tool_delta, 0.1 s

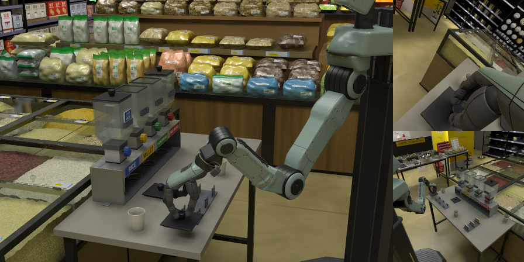R -53 709 1335, 0 100 0, -99 0 13, 16, tips 19 37 149, 31 70 150, 8 72 150, -13 49 72. Base. Camera 1512, 0 32 95, 100 1 0

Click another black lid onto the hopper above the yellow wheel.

R490520452499499498485t504531489i497484494m499486494r500501497 B500500500
